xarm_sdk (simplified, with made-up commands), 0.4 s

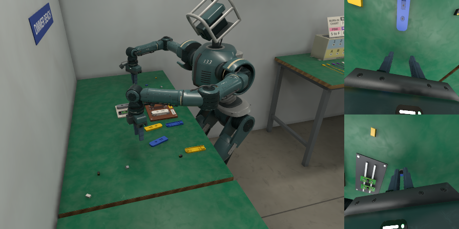R 332 -474 865, 0 -1 -100, 35 -93 1, 11. L 573 173 892, 0 0 -100, 1 100 0, 43. Base. Camera 906 1101 1560, -41 -76 -50, -87 49 -2
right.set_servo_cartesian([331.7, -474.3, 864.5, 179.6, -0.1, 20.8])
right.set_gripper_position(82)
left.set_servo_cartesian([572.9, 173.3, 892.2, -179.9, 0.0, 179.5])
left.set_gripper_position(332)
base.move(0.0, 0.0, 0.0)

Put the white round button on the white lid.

right.set_servo_cartesian([347.9, -363.3, 872.0, 179.6, -0.3, 39.9])
right.set_gripper_position(52)
left.set_servo_cartesian([572.9, 173.4, 892.2, -179.9, 0.0, 179.5])
base.move(0.1, -0.1, 0.0)
